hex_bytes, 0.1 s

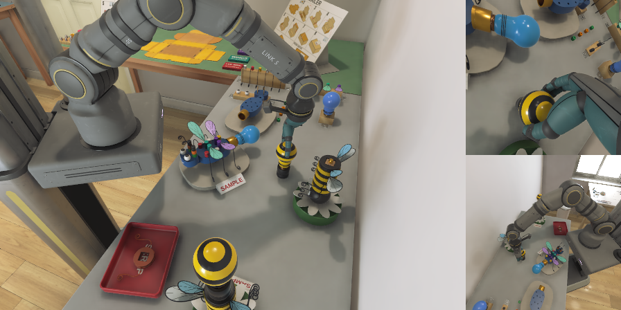R 141 497 529, -8 89 -46, 14 46 87, 52, tips 13 8 105, 20 73 106, 6 72 105. Base. Camera 594, -1 70 72, 100 2 0

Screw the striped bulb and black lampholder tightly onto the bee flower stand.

8007E87D38008008008B6800800800800800800800800800800800800
